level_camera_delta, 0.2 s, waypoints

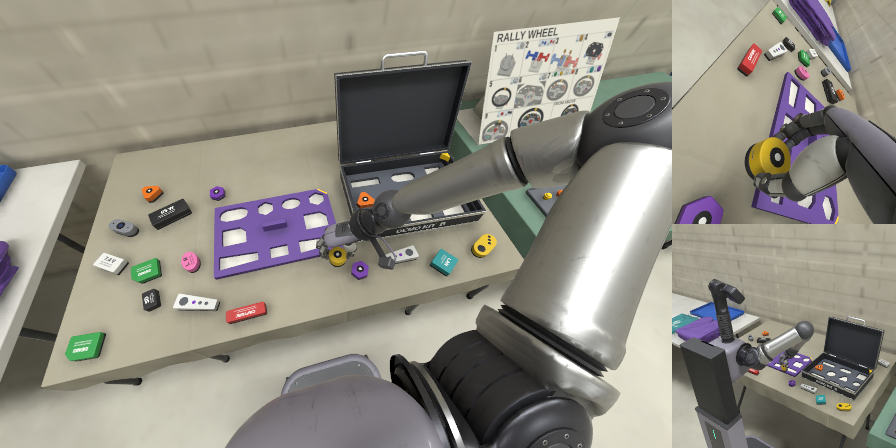R 2 550 267, -1 100 0, -100 -1 8, 36, tips 13 13 104, 19 62 105, 5 62 105, -9 36 47. Base. Head -14 57. Camera 664, 0 84 54, 100 0 0

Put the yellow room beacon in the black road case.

R564501550500538499485t501518497i499492498m500491497r500500500 B500500500
